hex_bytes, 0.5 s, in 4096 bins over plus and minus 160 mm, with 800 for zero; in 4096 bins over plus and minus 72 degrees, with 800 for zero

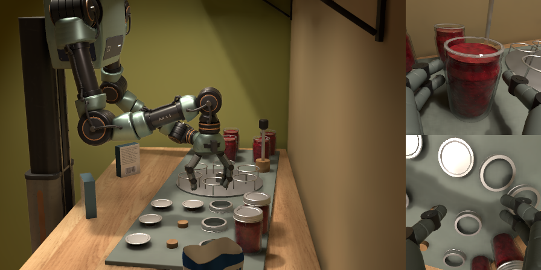R 15 478 1439, 0 100 0, 94 0 33, 73, tips 0 -45 145, 12 44 147, -12 44 146. L 90 519 1996, 82 12 -56, -57 0 -82, 79, tips 0 49 145, 12 -47 146, -12 -47 146. Base. Camera 587, 0 23 97, 100 1 0

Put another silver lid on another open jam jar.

AE16C5A0C8017FB4A96C08008008008008008008008008007FE7FB7FF8008008005EC800800800800800800800800800800800800
